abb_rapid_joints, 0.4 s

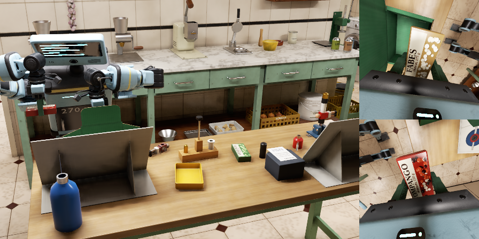R joints 159 41 -91 107 -62 101 -20, 452 -178 231, 5 -1 -100, 100 -2 5, 56. L joints 143 19 -85 90 104 -100 -17, 519 52 167, 5 0 -100, -100 1 -5, 58. Torso joints 274. Base. Camera 2053 -88 826, -87 29 -39, 31 95 0
T_ROB_R: MoveAbsJ [159.1,40.6,-91.2,107.2,-61.9,101.1,-19.8], vmax, fine, tool0;
T_ROB_R: g_MoveTo 55.8;
T_ROB_L: MoveAbsJ [142.8,18.9,-84.9,90.0,103.9,-99.9,-17.5], vmax, fine, tool0;
T_ROB_L: g_MoveTo 57.8;
Set_torso [274.2];
Set_base [0.0,0.0,0.0];

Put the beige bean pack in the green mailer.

T_ROB_R: MoveAbsJ [159.1,40.5,-91.3,107.0,-61.9,101.1,-19.9], vmax, fine, tool0;
T_ROB_R: g_MoveTo 48.9;
T_ROB_L: MoveAbsJ [141.1,18.3,-85.8,87.5,101.9,-98.5,-19.7], vmax, fine, tool0;
T_ROB_L: g_MoveTo 50.7;
Set_base [0.0,-0.1,0.0];
